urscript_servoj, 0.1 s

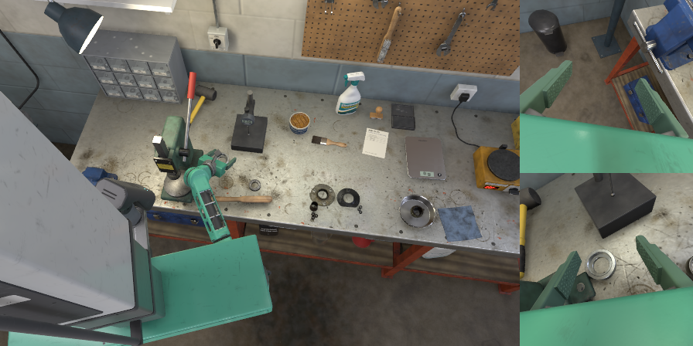R joints -11 10 12 82 114 82 29, 643 -262 88, 63 -52 -58, -63 -78 0, 89. L joints 10 -46 27 129 2 -78 -133, 376 382 115, 61 43 -67, 57 -82 0, 104. Torso joints 376. Base. Camera -191 -256 1553, 44 -9 -90, -22 -97 -2
servoj([-0.1983, 0.1832, 0.2138, 1.4398, 1.9882, 1.4378, 0.5032]) # right
rq_move(36) # right
servoj([0.1819, -0.8062, 0.4751, 2.2560, 0.0388, -1.3625, -2.3171]) # left
rq_move(0) # left
set_torso([0.376])
set_base([0.000, 0.000, 0.0000])

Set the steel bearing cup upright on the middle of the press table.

servoj([-0.2230, 0.2219, 0.1848, 1.3773, 1.9966, 1.3848, 0.5588]) # right
servoj([0.1825, -0.8052, 0.4758, 2.2551, 0.0411, -1.3634, -2.3179]) # left
set_base([0.000, 0.000, -0.0001])
